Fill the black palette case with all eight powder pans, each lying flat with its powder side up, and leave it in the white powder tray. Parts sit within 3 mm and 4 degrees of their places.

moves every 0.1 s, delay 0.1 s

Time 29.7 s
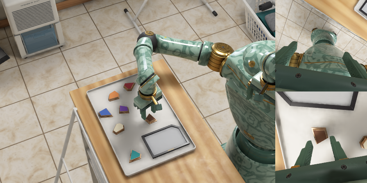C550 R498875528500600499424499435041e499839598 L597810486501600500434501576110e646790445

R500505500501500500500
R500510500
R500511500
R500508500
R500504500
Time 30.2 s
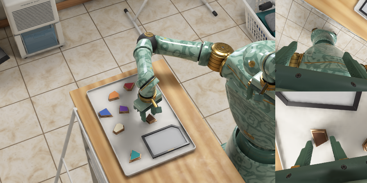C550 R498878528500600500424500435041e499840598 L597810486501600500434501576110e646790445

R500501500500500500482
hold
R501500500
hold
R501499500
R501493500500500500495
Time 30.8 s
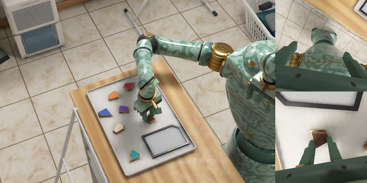C550 R497879528500600500424500435028e498841598 L597810486501600500434501576110e646790445

R501487500500501500500
R501486499500505500500
R502489496500511500500
R506490489500521500500
R509491482500529500500
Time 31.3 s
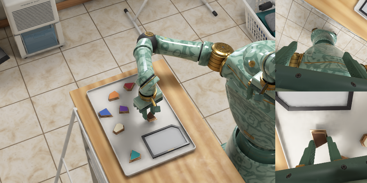C550 R498874526500600500417500445028e499838596 L597810486501600500434501576110e646790445

R512493477501534500500
R512495475500537501500
R513497474500539501500e498508470
R513499474500539500500e500506469
R513500473500539500500e501503473
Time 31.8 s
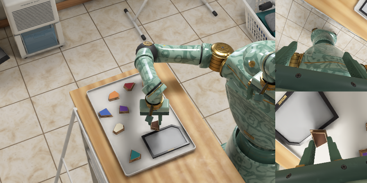C550 R505871513500600501400500509028e498839582 L597810486501600499434501576110e646790445

R513500474499539501500e503499473
R513502474500539501500e503502475
R513503475500539500500e504500476
R513505476500537500500e505502476
R511504478499532500500e505503479
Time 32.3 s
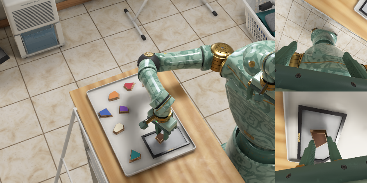C550 R512873499501600501432500574028e499840567 L597810486501600500434501576110e646790445

R508506484499524501500e504501485
R505506491500516501500
R502503497500508500500
hold
hold
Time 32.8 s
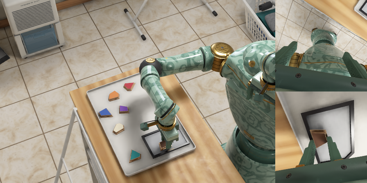C550 R515875493500600501460500592028e501841560 L597810486501600500434501576110e646790445

R501499500
hold
R501501500499500500500
R502503500
R502505500
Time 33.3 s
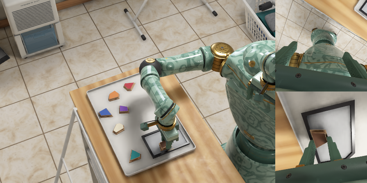C550 R515876493500600500460501591028e501841560 L597810486501600500434501576110e646790445

R501505500
R501504500
R502503500
R502502500
hold
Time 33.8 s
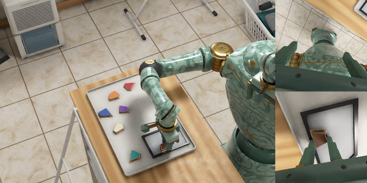C550 R515878493500600500460500592028e501843560 L597810486501600500434501576110e646790445

hold
R500499500500500500510
R500499500500500500506
hold
R501495500
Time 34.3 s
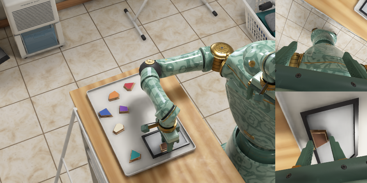C550 R515878492500600500460500592034e501843560 L597810486501600500434501576110e646790445

R500490501500500501508
R497488505500502501500
R491490510500504500500
R481491520500508500500
R472492529500511500500
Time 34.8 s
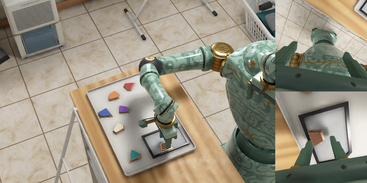C550 R512874495500600500464500593042e501840562 L597810486501600500434501576110e646790445

R466493537500513500500
R462495540500515500500
R461497541500516500500
R461498541500516500500
R461500541500516500500
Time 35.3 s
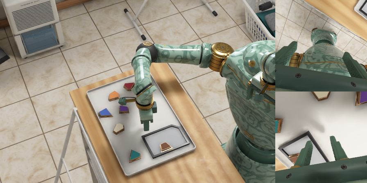C550 R493871515500600499490501599042e498839582 L597810486501600500434501576110e646790445

R461501541500516500500
R463502539500514500500
R465504536500513500500e503506523
R474506527501510501500
R483507518501507501500
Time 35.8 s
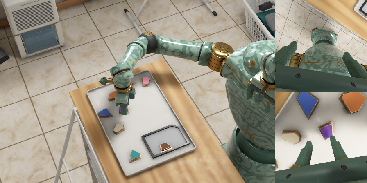C550 R472873536501600498517501599042e499841599 L597810486501600500434501576110e646790445

R492504509500504501500
hold
R500500501
hold
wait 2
R501505500501500500500
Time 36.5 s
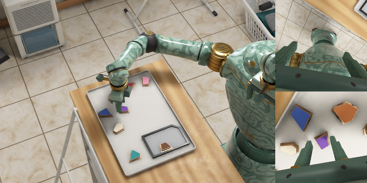C550 R469875539500600499522501598042e499842602 L597810486501600500434501576110e646790445

R501510500
R501511501
R501508501
R501504500
R500501500500500500483
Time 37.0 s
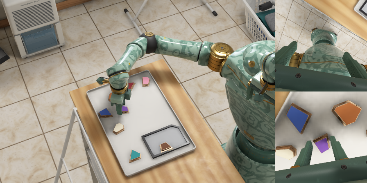C550 R469879540500600500522500598042e499844602 L597810486501600500434501576110e646790445

hold
hold
hold
R501499500
R501493500500500500494
R502486500500499500500
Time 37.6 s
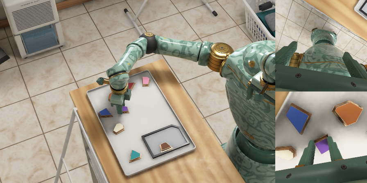C550 R469879540500600500522500598030e499844602 L597810486501600500434501576110e646790445

R506485497500494500500
R512488492500488500500
R522490484500479500500
R533491477500471500500
R541493472500465500500
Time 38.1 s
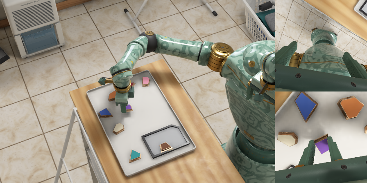C550 R474873536500600500503500600030e499841600 L597810486501600500434501576110e646790445

R544495470500461500500
R544497469500459500500
R544498469500459499500
R544499469500459499500
R545500469500460499500
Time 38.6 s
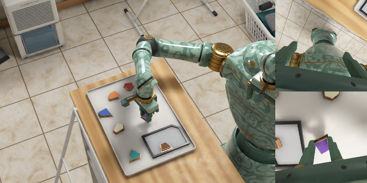C550 R497871520499600500436499577030e498837588 L597810486501600500434501576110e646790445

R545502469500459500500
R544502469500460500500
R542503471500463499500
R538505473500467499500e506502466
R528506480500475499500
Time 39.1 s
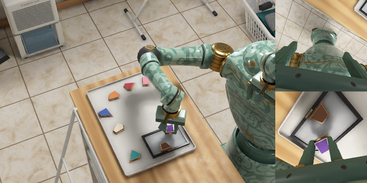C550 R521872503499600501401499513030e500833569 L597810486501600500434501576110e646790445

R518506487499483499500
R509504494499491500500
hold
hold
hold
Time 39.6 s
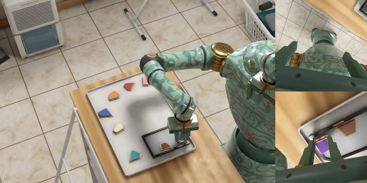C550 R530874497499600500401499485030e502834561 L597810486501600500434501576110e646790445

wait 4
R500501500500500499500
R500502500
R500504500499500499500
R500505500
R501505500
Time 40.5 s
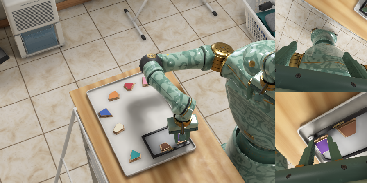C550 R530875497500600499401500485030e502836562 L597810486501600500434501576110e646790445

R501505500
R502504500
R502503500
hold
hold
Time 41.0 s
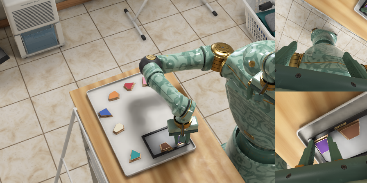C550 R530878497500600499401500485030e501838561 L597810486501600500434501576110e646790445

R501499500
hold
R502499500
hold
R501500500500500500510
R501500500500500500507
hold
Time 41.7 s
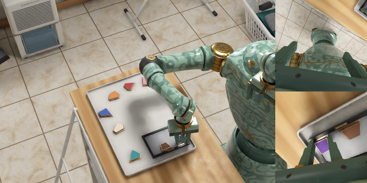C550 R530878496500600499401500485034e501838561 L597810486501600500434501576110e646790445

hold
R500498501
R500494501
R500489501500500500515
R495489505
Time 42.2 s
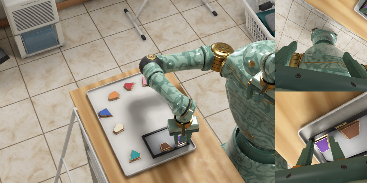C550 R530877497500600499401500485039e502837561 L597810486501600500434501576110e646790445

R488490511500501500500
R477492521500503500500
R468493530500504500500
R462495535500504500500
R458495537500504500500
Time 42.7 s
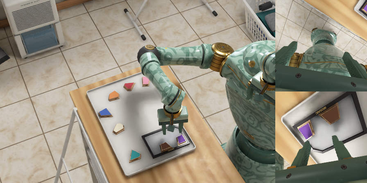C550 R519872507501600499401500490052e499834572 L597810486501600500434501576110e646790445

R457496538501504500500
R457497539501504500500
R457498539501505500500
R457499538500505501500
R457500538500504501500
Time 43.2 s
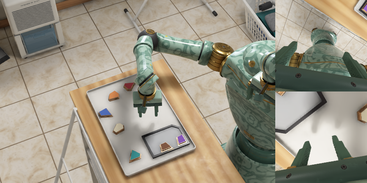C550 R495871527501600499400501498052e499834595 L597810486501600500434501576110e646790445

R456500538500504501500
R456501538501505500500
R457501538501505500500
R459503536501504501500
R463504533500503501500
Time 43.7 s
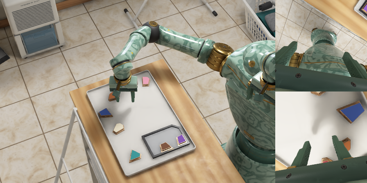C550 R472872547502600499400502506052e502835609 L597810486501600500434501576110e646790445

R472505524500503501500
R482506515
R491504508
hold
hold
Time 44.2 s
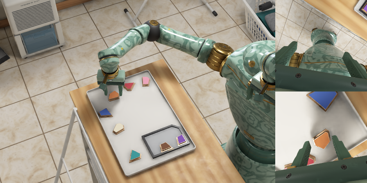C550 R461875557501600499400501509052e503836613 L597810486501600500434501576110e646790445

hold
hold
hold
R501499499
hold
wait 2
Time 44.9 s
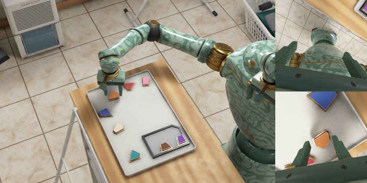C550 R461874556500600499400501509052e503836612 L597810486501600500434501576110e646790445

R501505501
R501510501501501501500
R500511501
R500509501500500500500
R501505500
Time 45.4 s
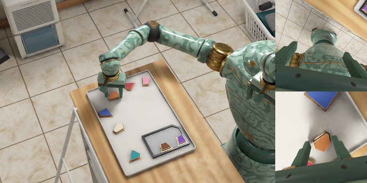C550 R461878557500600500400500510052e503838613 L597810486501600500434501576110e646790445

R501502500500500500483
hold
hold
hold
R500498500
R500492500500500500494
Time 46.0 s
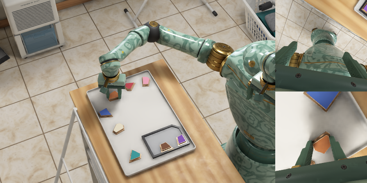C550 R461880557500600500400500510040e503838613 L597810486501600500434501576110e646790445

R501486500500501500500
R506485497500505500500
R513488491500511500500
R523490482500520500500
R534491474500528500500
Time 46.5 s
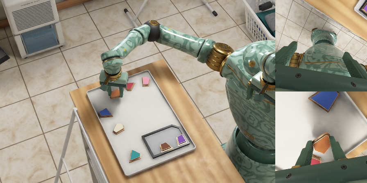C550 R464874554500600500402500522039e503836612 L597810486501600500434501576110e646790445

R541493468500534500500
R544495466500538499500
R545497465500539499500
R545499465500539499500
R545500465500539499500
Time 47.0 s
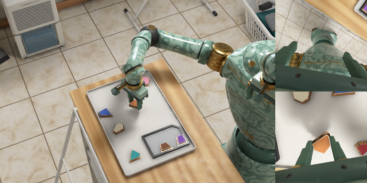C550 R487871536499600500437499578039e501837605 L597810486501600500434501576110e646790445

R545501465500539500500
R545501465500539500500
R545502465499539499500
R543504467499536499500
R539505470500532499500e500507461
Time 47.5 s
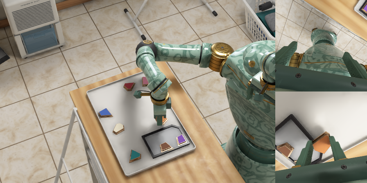C550 R511872518500600500505500600039e497841586 L597810486501600500434501576110e646790445

R529506477500524500500e502502470
R519506486500516500500e502503481
R509503494499508499500
hold
hold
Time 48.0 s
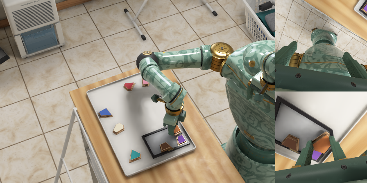C550 R522874509500600500537500593039e498843572 L597810486501600500434501576110e646790445

hold
hold
hold
R501500501
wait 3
R500500500500500501500
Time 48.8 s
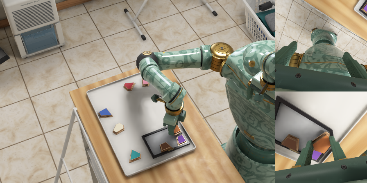C550 R522874509501600500537500593039e498844573 L597810486501600500434501576110e646790445

R500502500
R500504500
R500505500
R501505500
R501505500
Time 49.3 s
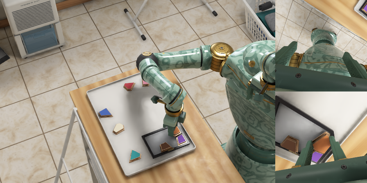C550 R522876509500600500537500593039e498845573 L597810486501600500434501576110e646790445

R502504501
R502503503
hold
R501500501
hold
hold
